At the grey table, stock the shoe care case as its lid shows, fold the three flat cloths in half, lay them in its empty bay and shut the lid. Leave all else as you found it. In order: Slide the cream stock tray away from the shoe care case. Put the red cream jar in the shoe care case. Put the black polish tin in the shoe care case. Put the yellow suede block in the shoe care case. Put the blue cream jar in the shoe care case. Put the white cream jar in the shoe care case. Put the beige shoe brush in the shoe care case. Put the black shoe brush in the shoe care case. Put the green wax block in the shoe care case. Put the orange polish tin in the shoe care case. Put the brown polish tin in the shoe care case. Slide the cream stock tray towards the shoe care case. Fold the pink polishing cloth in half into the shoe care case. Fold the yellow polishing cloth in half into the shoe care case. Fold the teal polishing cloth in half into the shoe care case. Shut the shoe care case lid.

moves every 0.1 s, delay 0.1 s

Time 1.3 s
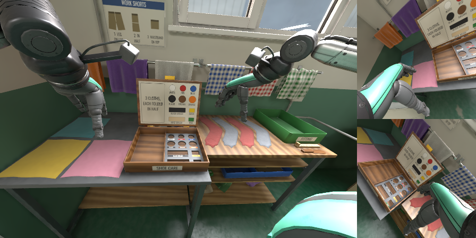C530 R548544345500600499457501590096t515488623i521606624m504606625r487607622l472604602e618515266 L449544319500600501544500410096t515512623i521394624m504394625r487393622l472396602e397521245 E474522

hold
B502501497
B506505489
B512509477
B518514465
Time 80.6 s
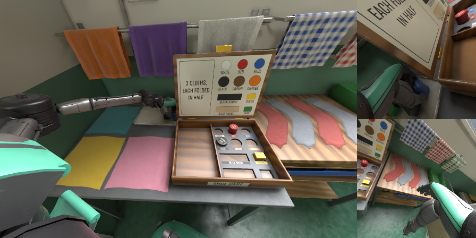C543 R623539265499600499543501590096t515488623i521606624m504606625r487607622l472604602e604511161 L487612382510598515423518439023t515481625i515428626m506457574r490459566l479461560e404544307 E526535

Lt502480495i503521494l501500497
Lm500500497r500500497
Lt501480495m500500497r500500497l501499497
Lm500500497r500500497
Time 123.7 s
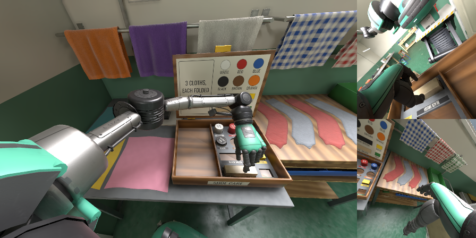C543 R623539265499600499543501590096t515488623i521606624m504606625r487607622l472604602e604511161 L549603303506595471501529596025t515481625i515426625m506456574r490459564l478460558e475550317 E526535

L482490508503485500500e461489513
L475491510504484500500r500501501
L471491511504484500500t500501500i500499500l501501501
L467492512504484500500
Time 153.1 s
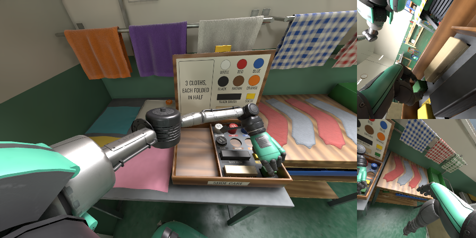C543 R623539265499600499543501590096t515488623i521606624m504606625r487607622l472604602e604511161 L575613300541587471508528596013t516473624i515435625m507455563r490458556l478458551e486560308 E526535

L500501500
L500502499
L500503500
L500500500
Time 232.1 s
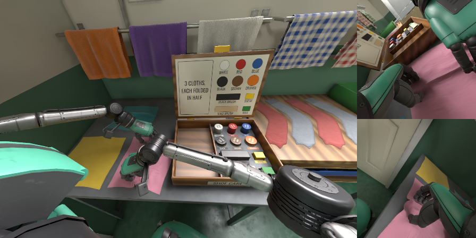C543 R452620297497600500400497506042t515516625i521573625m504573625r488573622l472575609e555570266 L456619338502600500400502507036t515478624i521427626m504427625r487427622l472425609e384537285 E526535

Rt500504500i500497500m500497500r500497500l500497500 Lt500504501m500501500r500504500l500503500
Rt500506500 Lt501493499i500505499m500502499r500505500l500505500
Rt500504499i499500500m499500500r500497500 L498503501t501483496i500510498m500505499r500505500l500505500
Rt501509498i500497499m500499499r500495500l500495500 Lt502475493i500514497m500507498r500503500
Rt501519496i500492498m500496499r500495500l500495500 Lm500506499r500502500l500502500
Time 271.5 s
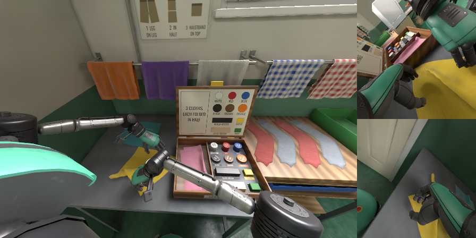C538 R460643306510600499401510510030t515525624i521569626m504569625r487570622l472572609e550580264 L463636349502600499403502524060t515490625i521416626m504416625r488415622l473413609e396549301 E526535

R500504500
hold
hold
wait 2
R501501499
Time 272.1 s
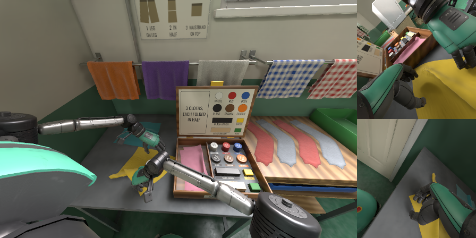C538 R459644306510600499401510510030t515525624i521569626m504569625r487570622l472572609e549581263 L463636349502600499403502524060t515490625i521416626m504416625r488415622l473413609e396549301 E526535

R501502499
R500502500
R500502500
R500502500
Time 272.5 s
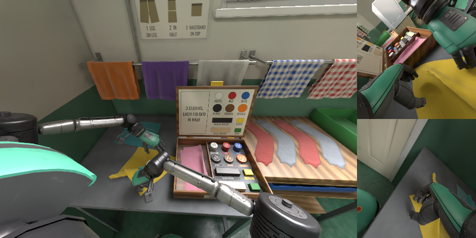C538 R459645306510600499401510510029t515525624i521569625m504569625r487570622l472572609e549581263 L463636349502600499403502524060t515490625i521416626m504416625r488415622l473413609e396549301 E526535

R501502500i500501500
Rm500501500
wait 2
R501502500i500502500
Rm500501500
hold
Ri500502501
Rm500501501
R501502500
R502502499m500501501
R503503498500498499500
R505502496499497499500m500501500
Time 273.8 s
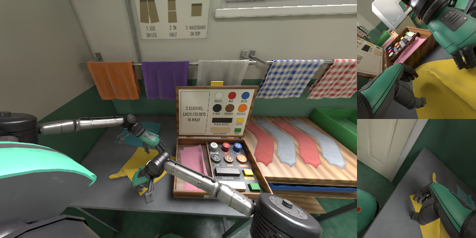C538 R460645306509600499401509510030t515525624i521569625m504569626r487570622l472572609e549581263 L463636349502600499403502524060t515490625i521416626m504416625r488415622l473413609e396549301 E526535

R507502495499497499500
R508502494500496499500
R509502494500496499500i500498500
R510502494499496499500m500499500
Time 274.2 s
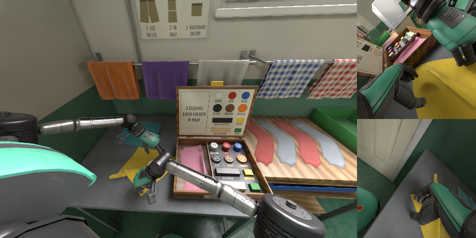C538 R462645305509600500401509505032t515525624i521572626m504571626r487570622l472572609e552581263 L463636349502600499403502524060t515490625i521416626m504416625r488415622l473413609e396549301 E526535

R510502494499496499500i501496500
R511502494500496499500
R513502494500495499500i501495499
R514502493499494499500i501494499
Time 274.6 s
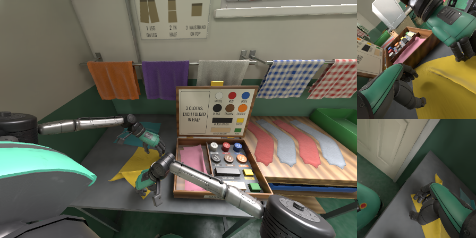C538 R465645303509600500400509500032t515525624i521572626m504570626r487570622l472572609e555582262 L463636349502600499403502524060t515490625i521416626m504416625r488415622l473413609e396549301 E526535

R515501493499494499500i500495499
R514501494500494499500i500496499
R513501495500494499500
R511501496500495499500i500499500
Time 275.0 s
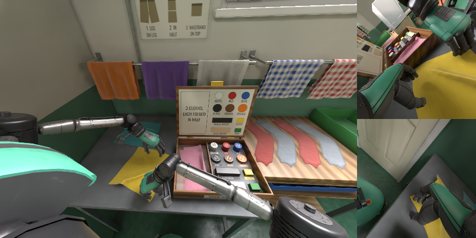C538 R470645300510600501401510491029t515525624i521567625m504570626r487570622l472572609e560582261 L463636349502600499403502524060t515490625i521416626m504416625r488415622l473413609e396549301 E526535

R511501497500496499500i500502501m500499500
R510501497499497499500i500503501
R509501497499497500500m500498499
R509502498500496500500
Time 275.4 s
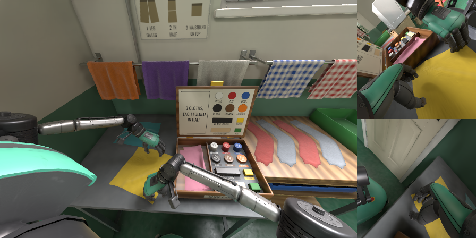C538 R475645299510599502402510485030t515525624i521568626m504571626r487570622l472572609e563582261 L463636349502600499403502524060t515490625i521416626m504416625r488415622l473413609e396549301 E526535

R507502498
R506502498499498499500i500498499
R505502499499498499500m500500501
Ri500497499
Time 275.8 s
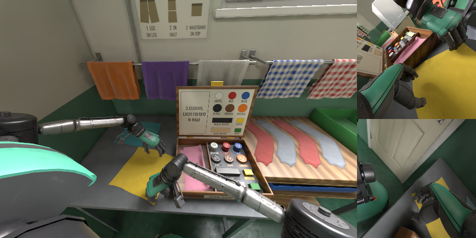C538 R477645298509600502402509481031t515525624i521571626m504569625r487570622l472572609e565582260 L463636349502600499403502524060t515490625i521416626m504416625r488415622l473413609e396549301 E526535

hold
Ri500496500
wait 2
R500493500
R500487500t500498500i500498499m500502500r500502500l500502500
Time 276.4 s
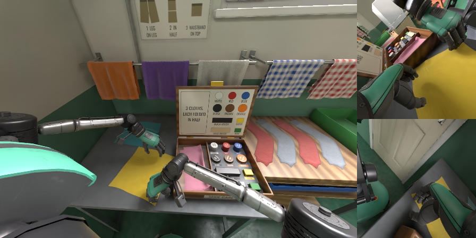C538 R478645298509600501402510480030t515525624i521570626m504569626r487570622l472572609e565582260 L463636349502600499403502524060t515490625i521416626m504416625r488415622l473413609e396549301 E526535

R498485501501504500500i500501500
R497488501501508501500i500503500
R496490502500511502500t500497500i500505501m500503500r500503500l500503500
R494493503500512503500t500498500i500503500m500502500r500501500l500502500
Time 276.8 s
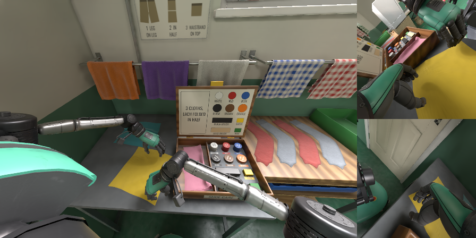C538 R477640298510600502402510486032t515523625i521569625m504571626r487572622l472573609e567581261 L463636349502600499403502524060t515490625i521416626m504416625r488415622l473413609e396549301 E526535

R493495506501512503500t500495500i500505500m500505500r500504500l500504500
R492495507501512503500t500499500i500502500m500501500r500501500l500501500
R490495509500513503500t501495500i500506500m500505500r500505500l500505500
R488496510500513503500t501498500i500502500m500501500r500502500l500502500
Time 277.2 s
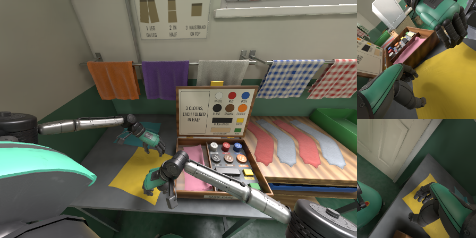C538 R474637300506600501400506503040t514519625i521574625m504575626r487575622l472577610e567582260 L463636349502600499403502524060t515490625i521416626m504416625r488415622l473413609e396549301 E526535

R487498512501512502500t500494500i500506500m500506500r500506500l500506500
R486498514501512502500t500498500i500501500m500501500r500501500l500501500
R483498515501513503500t500494500i500506500m500506500r500506500l501506500
R483498516501512503500t500498500i500501500m500501500r500501500l501501500
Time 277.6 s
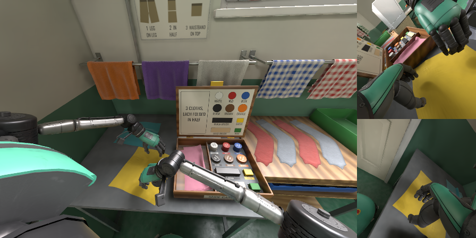C538 R468636306502600500402502522049t515515625i521579626m504579626r487579622l472582610e563583260 L463636349502600499403502524060t515490625i521416626m504416625r488415622l473413609e396549301 E526535

R486499513501510502500t500495500i500505500m500505500r500505500l500505500
R489499510501507502500
R494500505501504501500
hold
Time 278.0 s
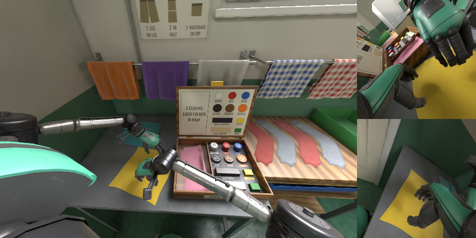C538 R462636311499600501407499536057t515511625i521583626m504583626r487583622l472586610e558584260 L463636349502600499403502524060t515490625i521416626m504416625r488415622l473413609e396549301 E526535

hold
hold
L502500500 B500501501
L508500501500501500500 B499502505
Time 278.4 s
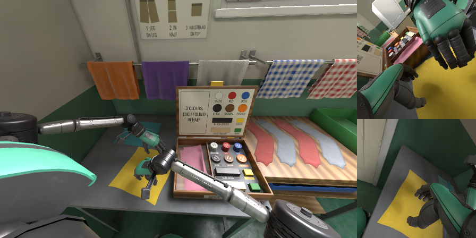C538 R462636312499600501407499537059t515510625i521584626m504584626r487584622l472587610e557584260 L463636349502600499403502524060t515490625i521416626m504416625r488415622l473413609e396549301 E526535

L514499501500503500500 B499505510
L519499501500503500500 B498507514
L523500501500503500500 B498509517
L526500501500504500500 B498510519
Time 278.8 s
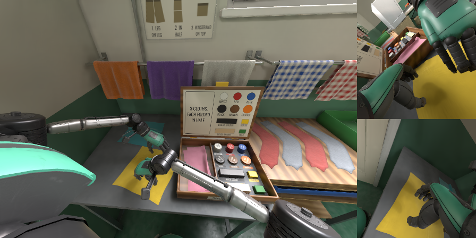C538 R462636312499600501407499537059t515510625i521584626m504584626r487584622l472587610e558584260 L470636350502600498404502527060t515490625i521416626m504416625r488415622l473413609e400551304 E526535

L526499500500504500500 B498510519
L524499500500503500500 B498509518
L520499500501503500500 B498507515
L515499499 B499505510
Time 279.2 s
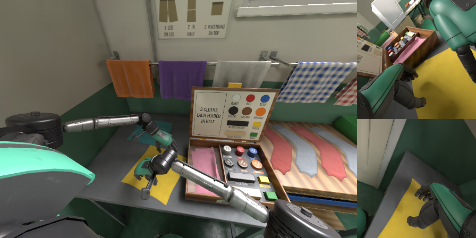C538 R462636312499600501407499537059t515510625i521584626m504584626r487584622l472587610e558584260 L480636350502600498405502532060t515490625i521416626m504416625r488415622l473413609e406554308 E526535

L508500499500501500500 B499502505
hold
hold
hold
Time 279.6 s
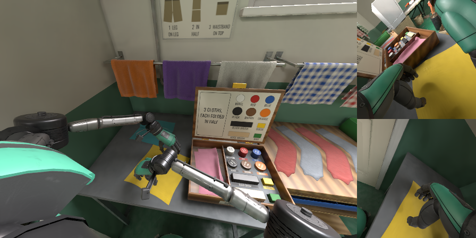C538 R462636312499600501407499537059t515510625i521584626m504584626r487584622l472587610e557584260 L483636350502600499406502534060t515490625i521416626m504416625r488415622l473413609e407555309 E526535

hold
hold
R500502501 L499501500500501500500
R500504502500501500500 L499503500
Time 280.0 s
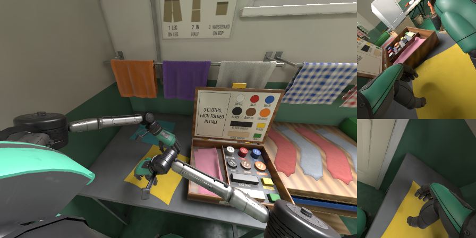C538 R462636312499600501407499537059t515510625i521584626m504584626r487584622l472587610e557584260 L483636350502600499406502534060t515490625i521416626m504416625r488415622l473413609e407555309 E526535

R499507502 L499506500500502500500
R498508503500502500500 L497508500500503500500
R498509503 L497508500501503500500
R498510504500502501500 L497508500501503500500
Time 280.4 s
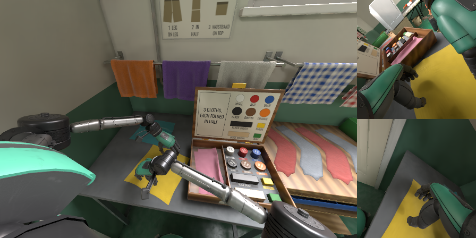C538 R461639313499600501408499539059t515510625i521584626m504584626r487584622l472587610e556584260 L482639350502600498407502537060t515490625i521416626m504416625r488415622l473413609e408556309 E526535

R498510504500502501500 L497509500500503500500
R499509504500502500500 L497509500500503500500
R499507503500502500500 L498507500500502500500
R499505502 L499504500500502500500
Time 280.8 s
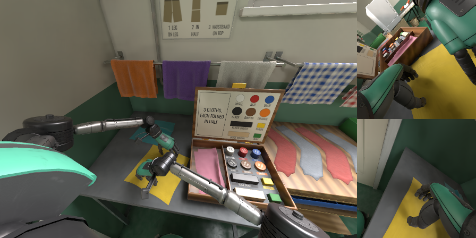C538 R461643315499600501409499542059t515510625i521584626m504584626r487584622l472587610e554585259 L481642350502600499409502541060t515490625i521416626m504416625r488415622l473413609e409558310 E526535

hold
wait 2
R500500500
L500500500
R500501500 L500501500
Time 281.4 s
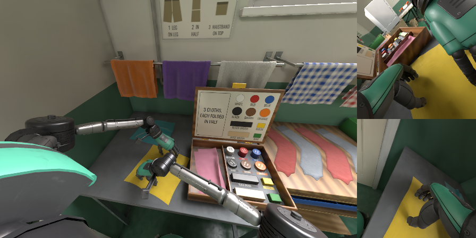C538 R460644315499600501409498542059t515510625i521584626m504584626r487584622l472587610e553586259 L481643350502600499409502542060t515490625i521416626m504416625r488415622l473413609e410559310 E526535

R500502500 L500502500
R500503499 L500502499
R500503499 L500502499
R500503500 L500502500
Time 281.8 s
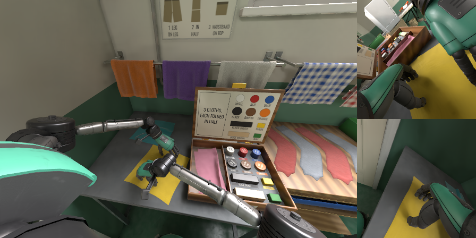C538 R460645315499600501409498542059t515510625i521584626m504584626r487584622l472587610e553586259 L481644350502600499409502542060t515490625i521416626m504416625r488415622l473413609e410559310 E526535

R500503501 L500503500
R500504500
hold
L499503500
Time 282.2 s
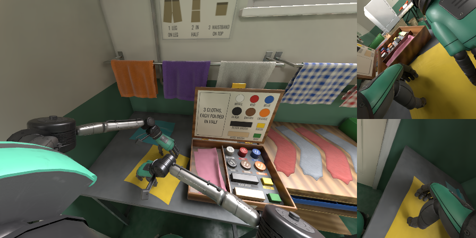C538 R460646315499600501409498542060t514509624i521584626m504584626r487584622l472587610e552586259 L481644351501600499409502542060t515491625i521416626m504416625r488415622l473413609e410559310 E526535

hold
Rt501501500 Lt499500499
Rm501501499
Rt502501500
hold
Rt501503500i500498500m500498500r500498500l500499500 Lt500498501i500502500m500502500r500503500l500502500
Rt501510500i500496500r500495500l500494500 L500503500t500493501r500506500l500506500
R501503501t502520498i500491499m500495500 Lt501483499i500507499m500504499
